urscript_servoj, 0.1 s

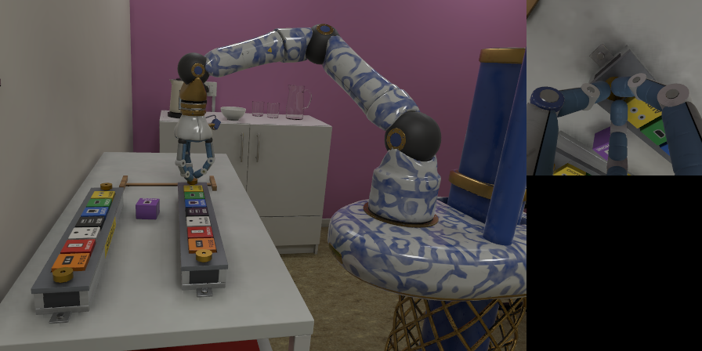R joints 73 55 71 93 125 -73 85, 491 -243 928, 0 -1 -100, -25 97 -1, 11, tips 0 -13 144, 12 -1 142, -10 12 145. Torso joints 511. Base. Camera 600 731 1214, -28 -92 -28, -96 27 6
servoj([1.2707, 0.9537, 1.2360, 1.6301, 2.1891, -1.2662, 1.4769])
rq_move(235)
set_thumb([0.000, -0.013, 0.144])
set_index([0.012, -0.001, 0.142])
set_middle([-0.010, 0.012, 0.145])
set_torso([0.511])
set_base([0.000, 0.000, 0.0000])

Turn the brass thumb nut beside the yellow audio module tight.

servoj([1.2749, 0.9461, 1.2417, 1.6271, 2.1981, -1.2778, 1.4713])
rq_move(196)
set_thumb([0.000, -0.024, 0.147])
set_index([0.020, 0.013, 0.147])
set_middle([-0.022, 0.014, 0.148])
